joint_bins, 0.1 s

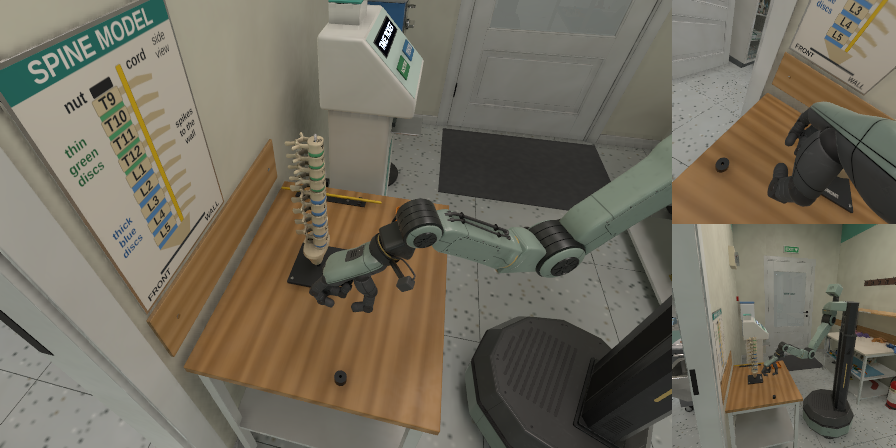R joints -47 36 84 -7 -82 24, 564 534 140, -6 14 -99, 90 43 1, 19, tips 22 30 129, 23 84 130, 8 52 90, -14 48 80. Torso joints 538. Base. Camera 312 887 825, 43 -56 -71, -80 -60 -1

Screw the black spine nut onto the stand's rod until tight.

127 127 122 133 134 115 43 128 128 128 128 128 128 128 128 128 128 128 128 128 128 128 128
